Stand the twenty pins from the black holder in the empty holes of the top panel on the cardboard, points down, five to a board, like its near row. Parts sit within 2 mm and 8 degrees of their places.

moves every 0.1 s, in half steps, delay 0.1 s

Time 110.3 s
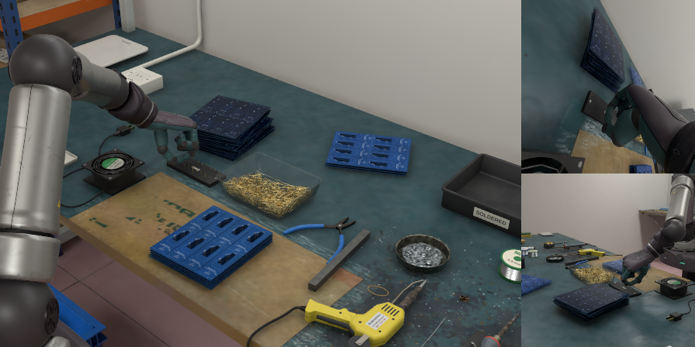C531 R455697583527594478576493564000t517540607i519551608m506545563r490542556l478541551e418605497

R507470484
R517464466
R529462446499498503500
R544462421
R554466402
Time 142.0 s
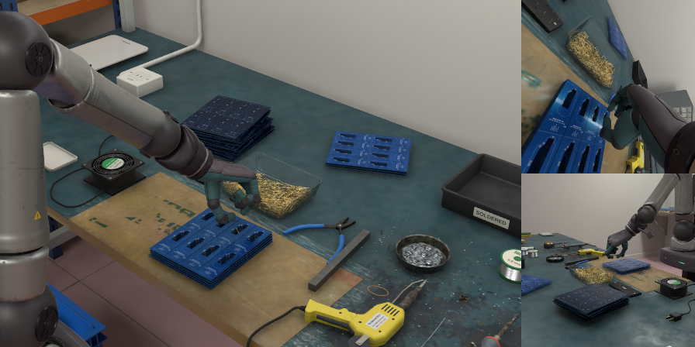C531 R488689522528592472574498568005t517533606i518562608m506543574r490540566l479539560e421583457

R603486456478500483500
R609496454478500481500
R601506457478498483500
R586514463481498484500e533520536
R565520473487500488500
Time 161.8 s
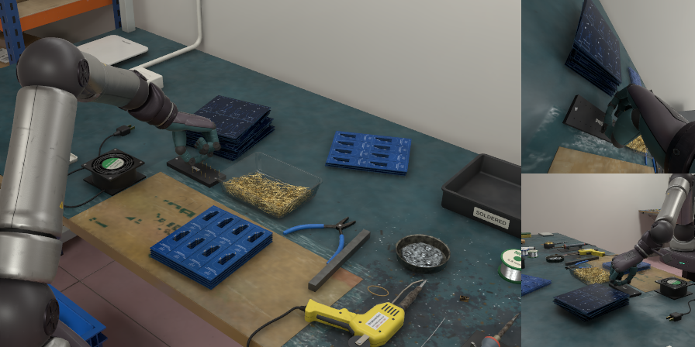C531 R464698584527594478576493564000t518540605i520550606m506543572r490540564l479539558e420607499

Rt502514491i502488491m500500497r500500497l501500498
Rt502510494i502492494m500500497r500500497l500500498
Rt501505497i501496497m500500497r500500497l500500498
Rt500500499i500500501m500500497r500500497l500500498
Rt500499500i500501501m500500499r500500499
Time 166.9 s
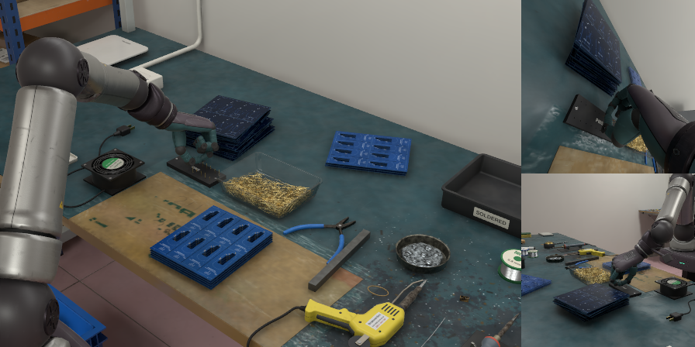C531 R464698584527594478576493564000t517540606i519551607m507544568r490541561l479540555e420607499

Rt500500499i500501500m500500501l500500501
Rt500497500i499506500m500500502r500500502l500500502
Rt500494501i499509501m500499504r500501504
Rt500494501i499509501l500500502
Rm499500502r500500502l500500502
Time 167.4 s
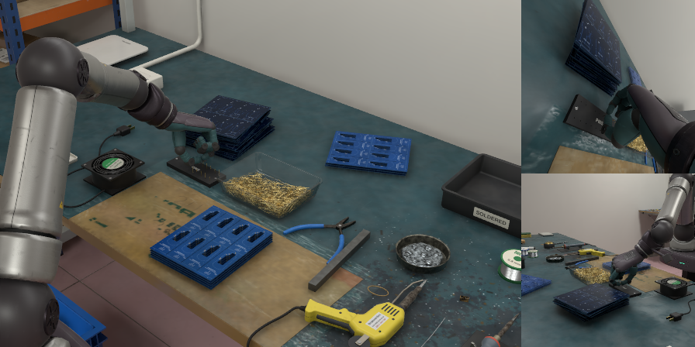C531 R464698584527594478576493564000t517536606i518558608m507543571r490541564l479540557e420607499

Rm499501502r500499501
hold
Rr500499501l500499501
R499494496
R498490494
R496490495
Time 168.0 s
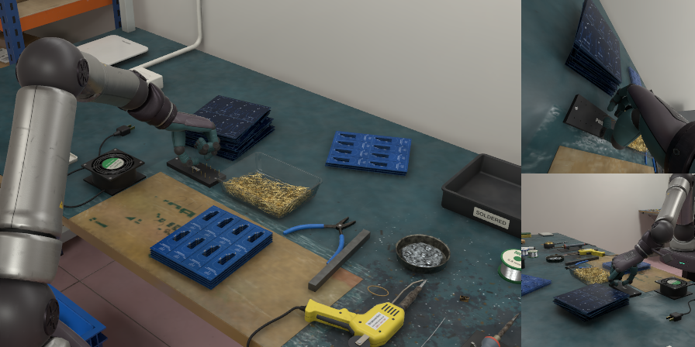C531 R464698584527594478576493564005t517533607i518562608m506544574r490540566l478539559e420607498

hold
hold
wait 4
R502502499
R504506500
R504506500
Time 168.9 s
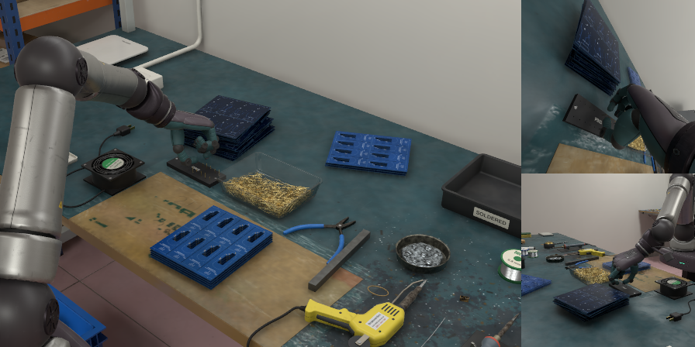C531 R464698584527594478576493564005t517533607i518562608m506544574r490540566l478539559e420607498

hold
hold
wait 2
Rt500505500i500495500
hold
Ri500495500
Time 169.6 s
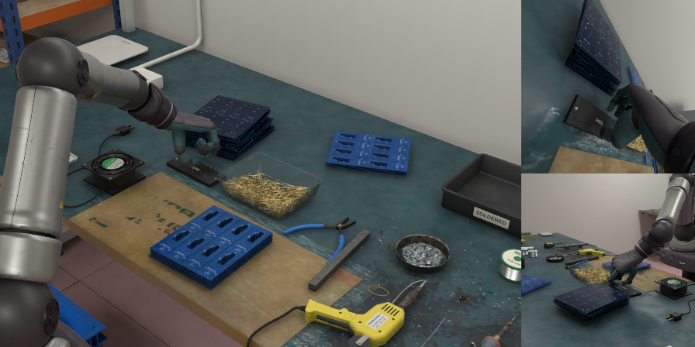C531 R464698584527594478576493564000t517537607i518559609m506544574r490540566l478539559e420607499

Ri501495499
Ri501495499
Rt500496500i501495499
Rt500500499i500498499l501500500
Rt501509495i501492495m500500498r500501498l501500498
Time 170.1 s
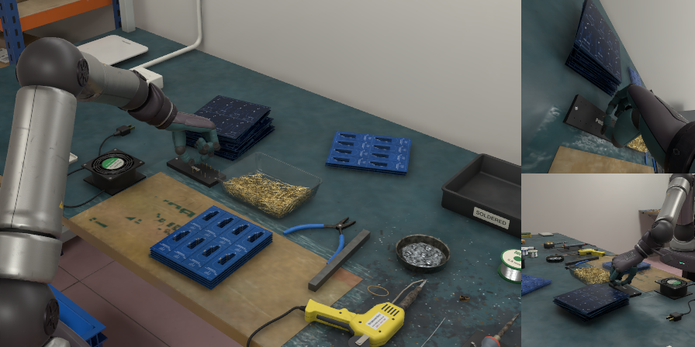C531 R464698584527594478576493564000t517536606i519553608m506544574r490540566l478539559e420607499

Rt500504500i500498500m500500501r499500500l501500500
Rt500503501i500500501l500500501
Rt500503501r500500501
Rt501500500
Rt500501499i500498499m500500498r500500498l500500499
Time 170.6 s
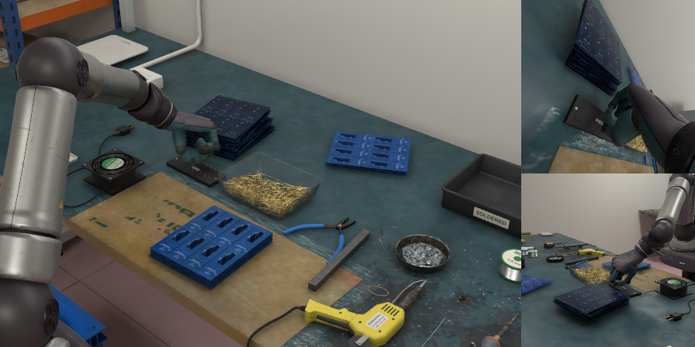C531 R464698584527594478576493564000t517541607i519553608m506543574r490540566l479539560e420607499

Ri500497499m500500497r500500497l500500497
Rt500501499i500498499r500500498l500500498
Rt500498500i499503500m501500500r500501500l501500500
Rt500494500i499508500m500500502r500500502l500500502
Rt500494500i499509500l500500502
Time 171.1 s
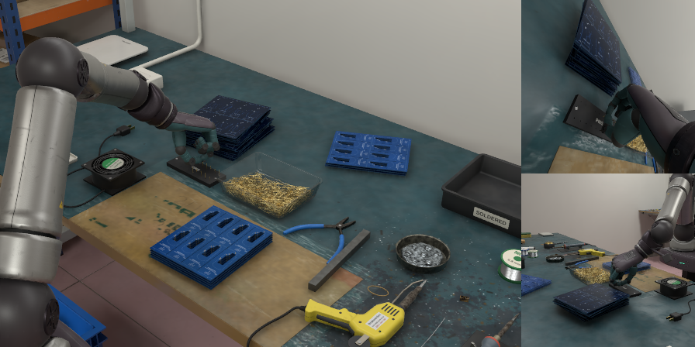C531 R464698584527594478576493564000t517538606i519555608m507543572r490540564l479539558e420607499

Rm500500502r500500502
Rm500500501
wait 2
R499496498
R499492496
R496488495
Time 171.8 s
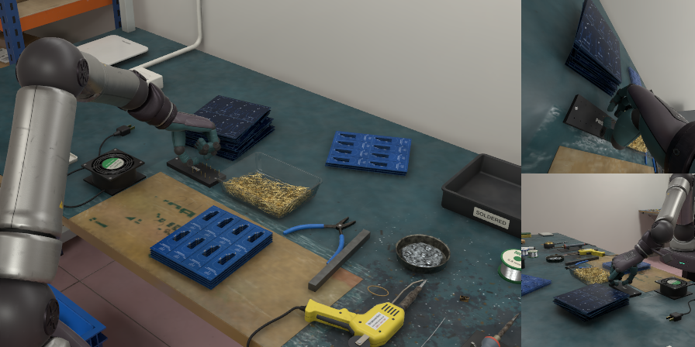C531 R464698584527594478576493564004t517534606i518561608m506543574r490540566l478539560e420607499

hold
hold
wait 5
R504504499
R506508498
hold
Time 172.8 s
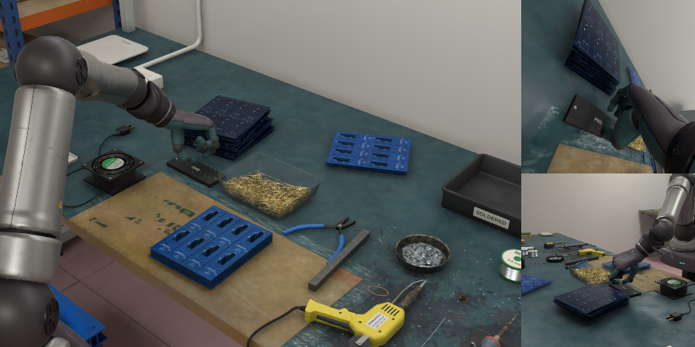C531 R464698584527594478576493564004t517534606i518561608m506543574r490540566l478539560e420607498

R504502499
hold
hold
hold
Rt500505500i500496500
hold
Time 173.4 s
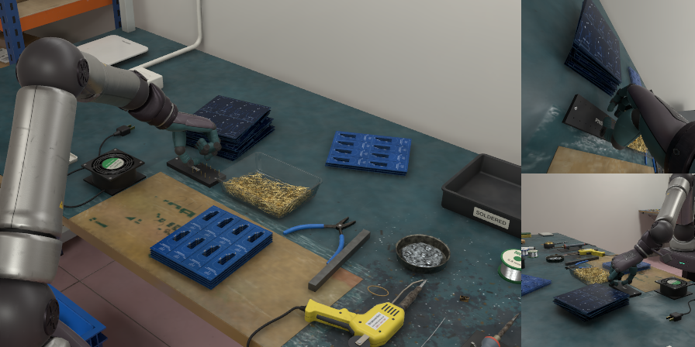C531 R464698584527594478576493564004t517534606i518561608m506543574r490540566l478539560e420607499

Ri500496500
Ri500496500
Ri500496500
Rt500501500i500496500
Rt500503500i500496500
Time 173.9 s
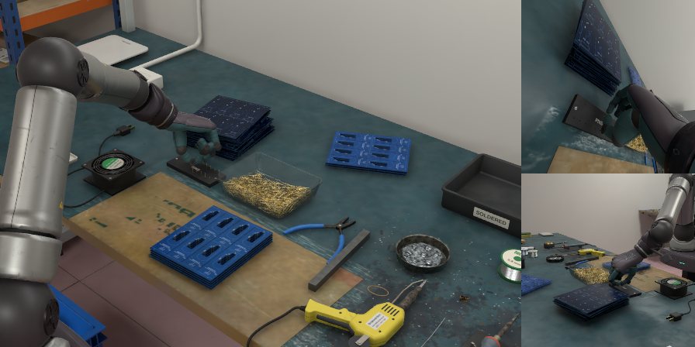C531 R464698584527594478576493564000t517539606i519555608m506543574r490540566l478539560e420607499

Rt500504500
Rt500501500i500500499
Rt501505497i501494496m500500499r500500499l501500499
Rt501502498i501496498m500500497r500500497l501500497
Rt501504498i501494498
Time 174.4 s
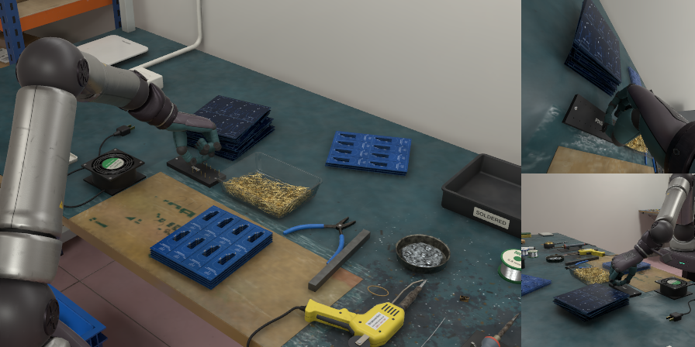C531 R464698584527594478576493564000t517541606i519552607m506543573r490540566l479539559e420607499

Rt502511493i502489493m500500497r500500497
Rt503519487i504483487m500500497r500500497l500500498
Rt504522483i505481484m500500497l500500498
R499496498i505480484m500500497r500500497l501501498
R501492497i505480484m500500497r500500497l501501498
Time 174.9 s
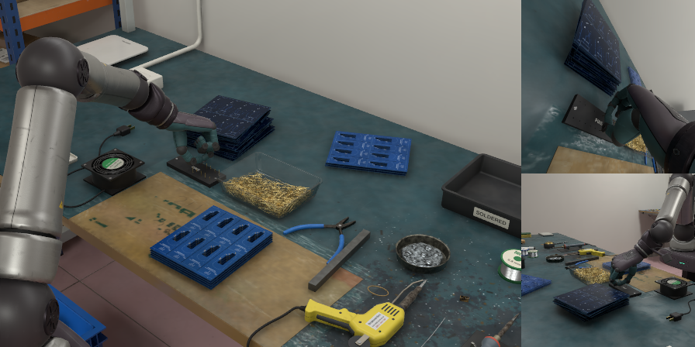C531 R464698584527594478576493564000t517541606i519552608m507543569r490540561l479539555e420607499

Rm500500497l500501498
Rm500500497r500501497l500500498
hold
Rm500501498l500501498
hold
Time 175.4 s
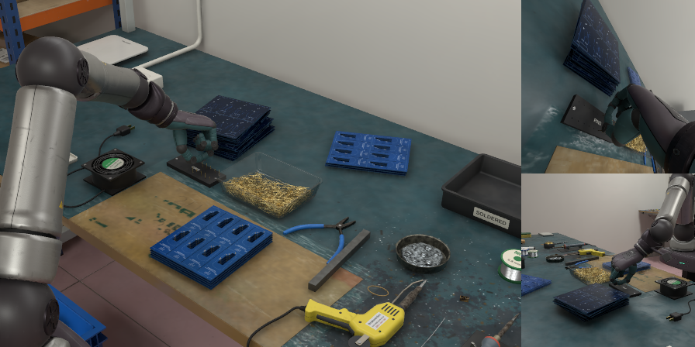C531 R464697584527594478576493564000t517541607i519551608m507544564r491541557l479541551e420607498

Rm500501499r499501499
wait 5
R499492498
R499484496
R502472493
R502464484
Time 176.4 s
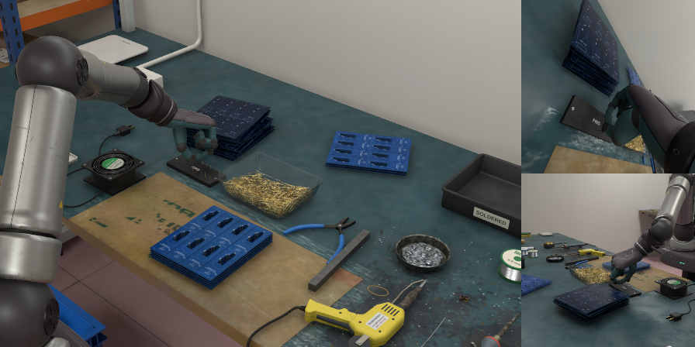C531 R464695584527594478576493564000t517541606i519550608m507545563r490542556l478541551e420606497

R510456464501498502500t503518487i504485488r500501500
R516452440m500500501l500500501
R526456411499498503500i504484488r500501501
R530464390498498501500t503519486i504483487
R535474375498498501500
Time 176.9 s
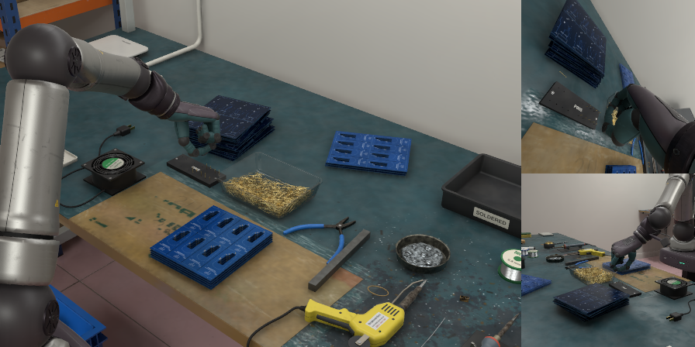C531 R468687571527594478575494565000t517541606i519550608m507545564r490543557l478541552e420596485

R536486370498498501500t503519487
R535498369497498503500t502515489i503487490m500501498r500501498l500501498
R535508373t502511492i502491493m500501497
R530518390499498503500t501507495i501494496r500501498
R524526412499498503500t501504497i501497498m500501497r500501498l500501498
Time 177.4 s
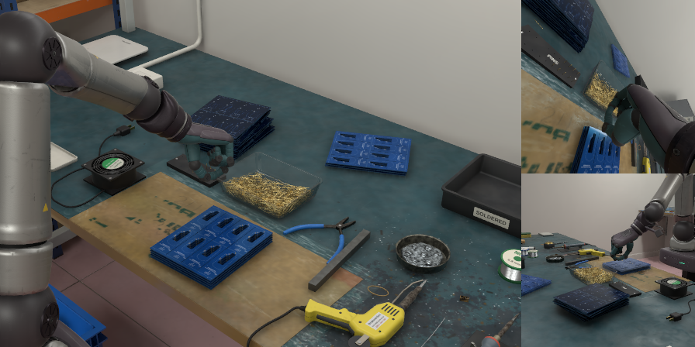C531 R476686543526594478574496567000t517541606i519551607m507546561r490544555l478542550e420586466

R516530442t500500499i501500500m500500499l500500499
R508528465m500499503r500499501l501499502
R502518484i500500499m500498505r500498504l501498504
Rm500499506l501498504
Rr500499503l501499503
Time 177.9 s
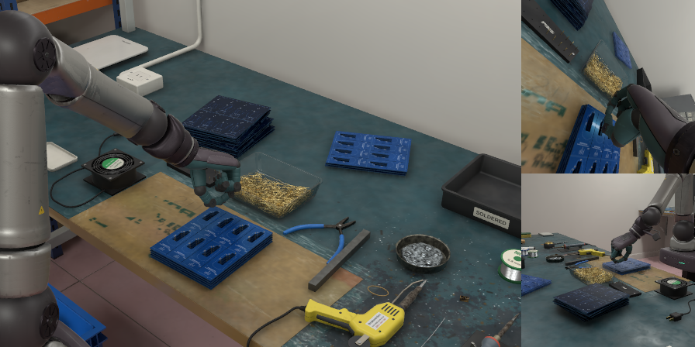C531 R478692536525594477574497567000t517540606i520552607m507544565r490542558l478541553e420585465

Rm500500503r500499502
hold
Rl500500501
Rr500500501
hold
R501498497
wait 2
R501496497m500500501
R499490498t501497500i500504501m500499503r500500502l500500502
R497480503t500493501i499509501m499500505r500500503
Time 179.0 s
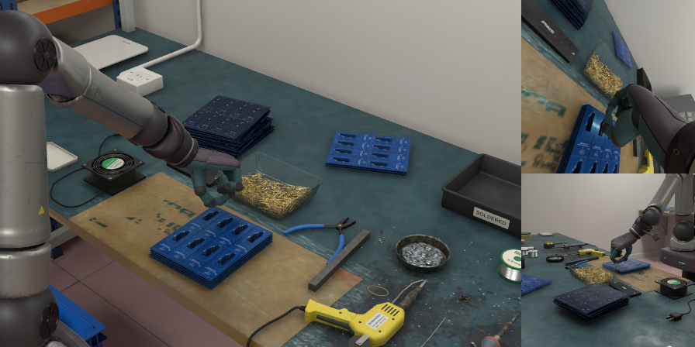C531 R478691536525594477574497567000t517540606i520553607m507544569r490541561l478540555e420585464

R492472514t500492501i499510501m499500505r500501503
R486468535t500494500i499506500m500500504r500500502l500500502
R475470557501502497500t500498500i499502500r500500502
R464478585
R455486601r500499501e505526562
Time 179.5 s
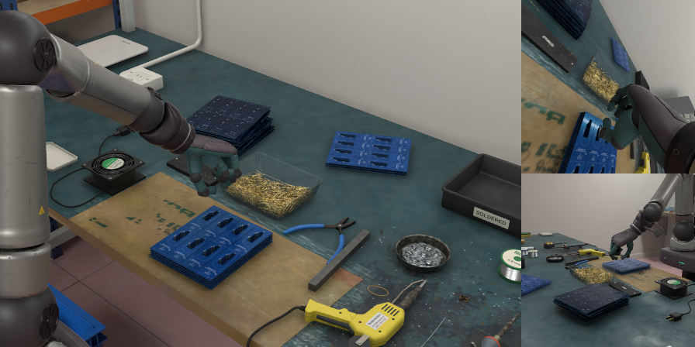C531 R475686543526594477574496567006t517532606i518562608m506543574r490541565l478540558e419586467

R453498610502502499500l501499501e505536575
R449508614502502499500r500499501
R451522611503502497500
R453532606503502497500
R463542587
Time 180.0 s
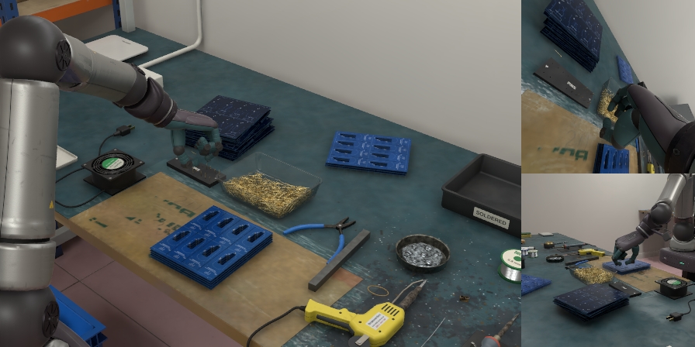C531 R465687567527594478575494566005t517532606i518562608m506543574r490540566l479539559e419596485

R472546566502502499500
R483542539
R490534519t500501500
R498524505502500499500
R500518500
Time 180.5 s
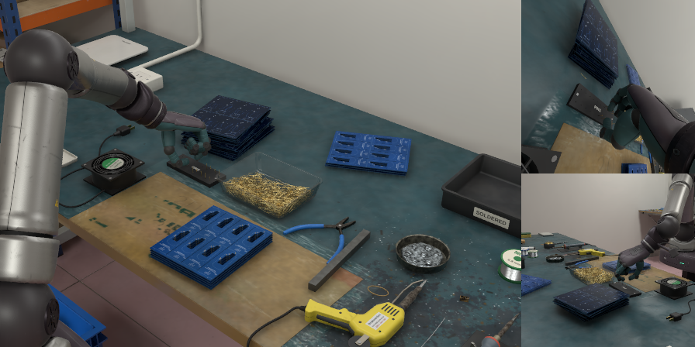C531 R459696579527594478576494565005t517533606i518562608m506543574r490540566l479539559e418603494

hold
hold
hold
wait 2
Rt500504500i500495500
hold
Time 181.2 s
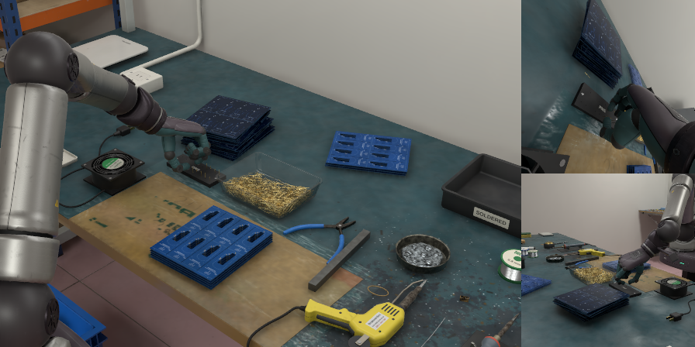C531 R459698579527594478576493565003t517534606i518561608m506543574r490540566l479539559e417604495

Ri500495500
Ri500495500
Rt500501500i500495500
Rt500496500i501495499
Rt501503498i501495497m500500499r500500499
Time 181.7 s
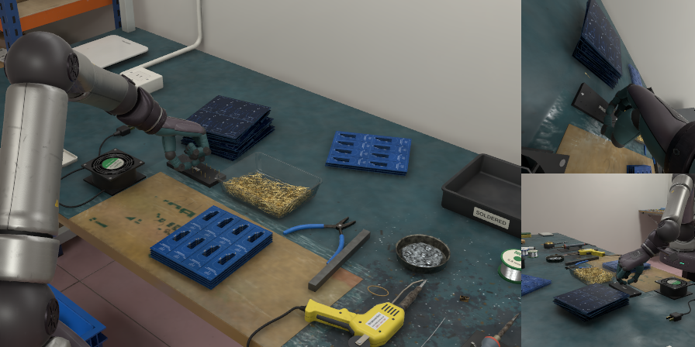C531 R459698579527594478576493565000t517537606i519553608m507543574r490540566l479539559e417604495

Rt500503500i500498500m499500500r499500500
hold
Rt500503501r500500501
Rt500505500
Rt501508496i502492495m500500499r500500499
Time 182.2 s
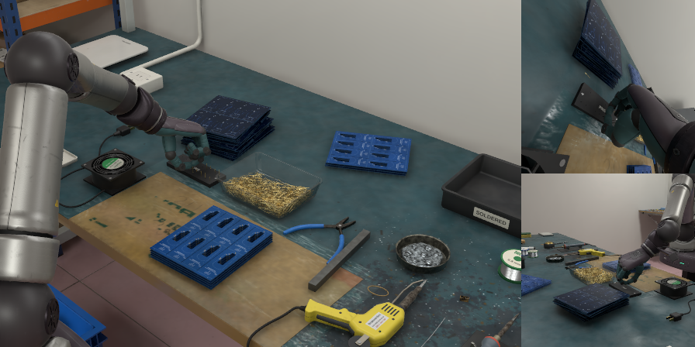C531 R459698579527594478576493565000t517541607i519552609m506543574r490540566l479539559e417604495

Rt501511493i502489492m501500497r500500497l501500497
Rt502510493i503488492
Rt503518486i504481485m500500497r500500497
Rt504521483i505478482m500500497r500500497l500500498
Rm500500497l500500498
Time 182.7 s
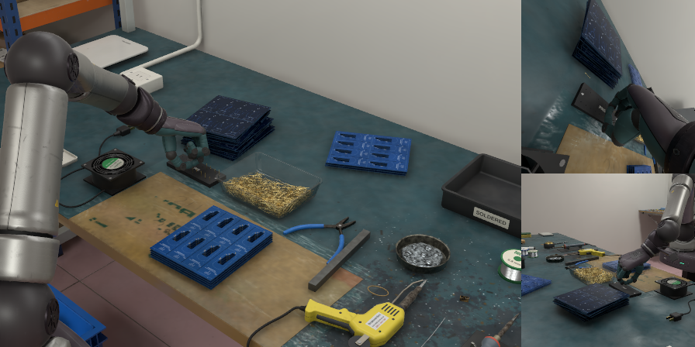C531 R459698579527594478576493565000t517541607i519551609m506543570r490540562l479539556e417604495

Rt504522483m500500497r500500497l500500498
Rm500500497r500500497l500501498
R501500497m500500497l500501498
Rm500500497r500501497l500501498
hold
Rm500501498l500501498
hold
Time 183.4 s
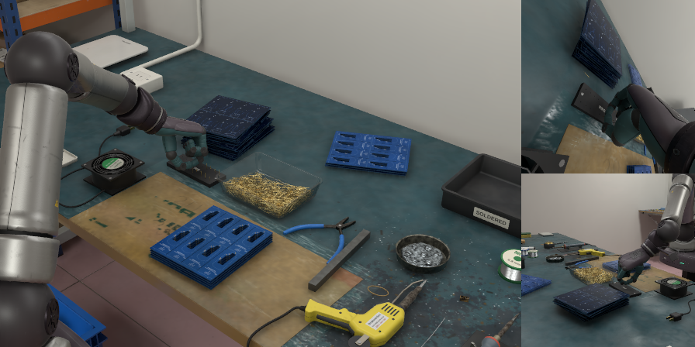C531 R460698579527594478576493565000t517541607i519551609m507544564r490541557l478541551e417604495

R499498498r500501499l500501499
R499494498
R499492498
Rm500501499r499502499
hold
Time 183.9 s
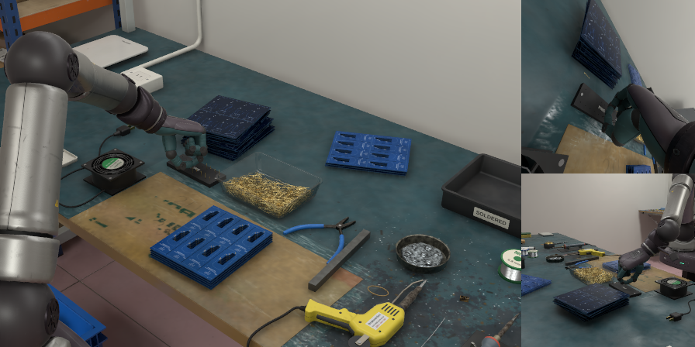C531 R459698579527594478576493565000t517541607i519551609m507545563r490542556l478542551e417604495

hold
hold
R501492497
R500484496
R502474493
R506466487
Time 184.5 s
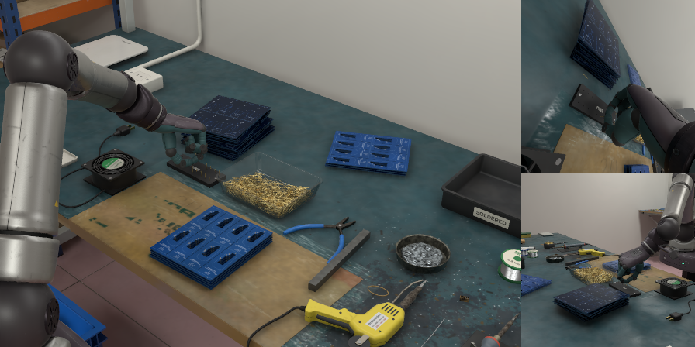C531 R460695579527594478576493565000t517541607i519551609m507545563r490543555l478542551e417603494

R514458469
R522452446498498501500
R533456419499498503500
R541462401499498503500
R547474388499498503500
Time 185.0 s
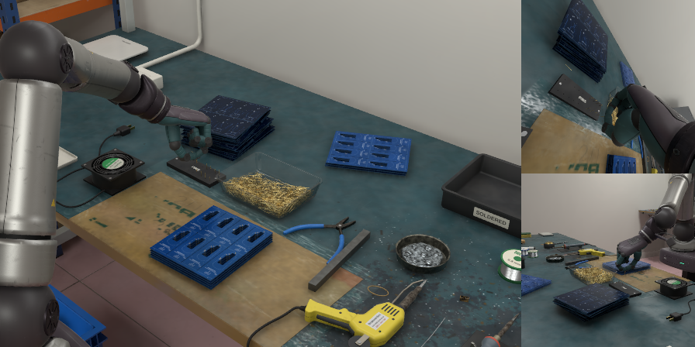C531 R466686565527594478575494566000t517541607i519551609m507545563r490543555l478542551e419594482

R549484383
R547498383496498501500
R546508386
R539520401499498503500
R534526421499498503500
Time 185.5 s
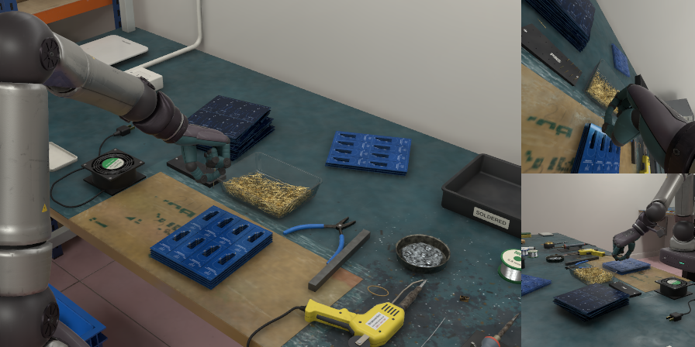C531 R476687541526594477574496567000t517541607i519551609m507545563r490543555l478542551e419586466

R522530446
R512526470
R503518486
hold
hold
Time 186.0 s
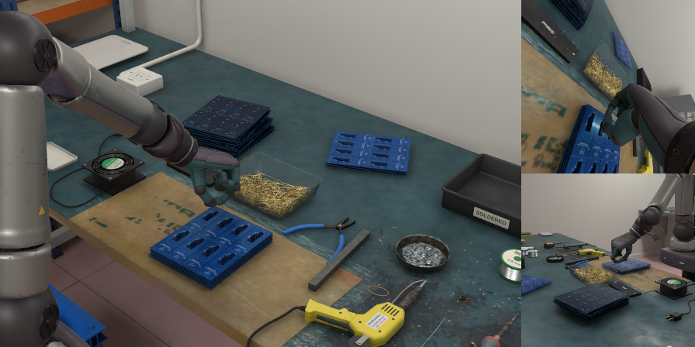C531 R478692536525594477574497567000t517541607i519551609m507545563r490543555l478542551e420586465

hold
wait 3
R512498493499500498500
R524500489497500497500
R528500485
R525502486497500497500
